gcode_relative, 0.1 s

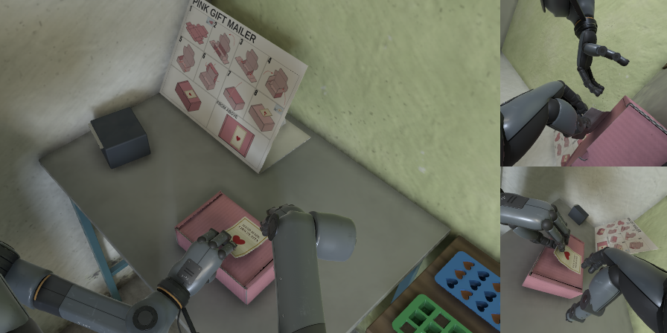R 566 -131 129, 8 5 -100, 22 97 6, 83, tips 17 -3 124, 28 96 125, 6 97 125, -17 96 121. L 494 -44 103, 80 29 -52, -56 6 -83, 0, tips 17 -40 123, 24 -54 124, 6 -52 124, -13 -47 121. Base. Camera 138 -507 1024, 44 49 -75, 74 -68 0

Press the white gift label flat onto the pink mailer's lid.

T1 G91 G1 X3.7 Y15.5 Z-8.5 A-2.3 B-0.5 C2.2 S83.4
